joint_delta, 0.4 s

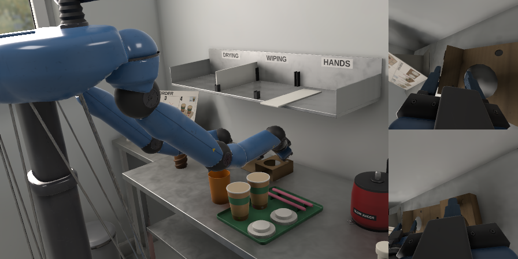R joints -8 39 51 25 -49 9, 788 -43 71, 62 41 -68, 1 -86 -51, 0. L joints -9 33 52 -56 -62 11, 732 284 46, 52 67 -53, 1 -63 -78, 59. Torso joints 629. Base. Camera -349 -1077 724, 54 78 -31, 80 -59 -10

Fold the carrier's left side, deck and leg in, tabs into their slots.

R501503489498503499501 L502502497504502495517 B500500500
